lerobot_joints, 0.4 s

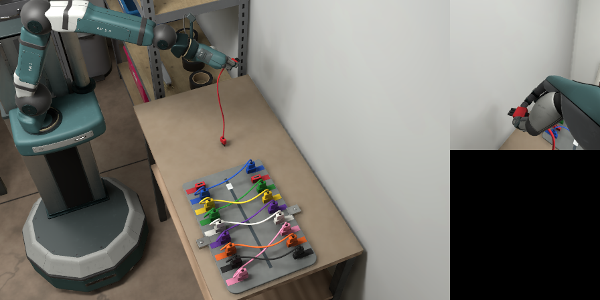R joints -67 12 94 14 63, 288 620 381, -28 72 -64, 93 36 0, 11, tips 16 30 124, 15 65 125, 7 45 63. Torso joints 563. Base. Camera 1446 121 1434, -60 25 -76, 38 92 0
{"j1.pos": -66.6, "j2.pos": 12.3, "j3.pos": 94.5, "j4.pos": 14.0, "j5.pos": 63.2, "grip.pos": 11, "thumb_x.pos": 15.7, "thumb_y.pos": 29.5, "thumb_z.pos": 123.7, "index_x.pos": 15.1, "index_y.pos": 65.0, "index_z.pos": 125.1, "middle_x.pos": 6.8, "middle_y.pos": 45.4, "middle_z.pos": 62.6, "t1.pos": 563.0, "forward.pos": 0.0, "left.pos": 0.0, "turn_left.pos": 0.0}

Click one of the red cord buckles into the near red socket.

{"j1.pos": -64.2, "j2.pos": 7.0, "j3.pos": 104.6, "j4.pos": 10.1, "j5.pos": 62.4, "grip.pos": 0, "thumb_x.pos": 17.0, "thumb_y.pos": 42.9, "thumb_z.pos": 119.8, "index_x.pos": 17.0, "index_y.pos": 50.9, "index_z.pos": 120.9, "middle_x.pos": 6.8, "middle_y.pos": 45.4, "middle_z.pos": 62.8, "t1.pos": 563.0, "forward.pos": 0.1, "left.pos": 0.0, "turn_left.pos": 0.0}
